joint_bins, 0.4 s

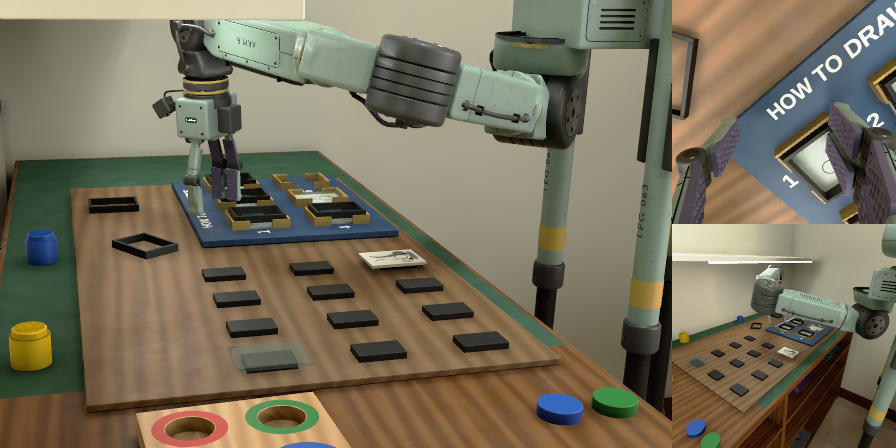R joints -44 101 81 106 74 94 -22, 688 -91 865, -4 -3 -100, -65 -76 5, 70. Torso joints 579. Base. Camera 899 1250 1209, -28 -92 -27, -96 28 2

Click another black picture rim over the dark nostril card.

136 122 137 82 146 132 217 149 128 128 128 128
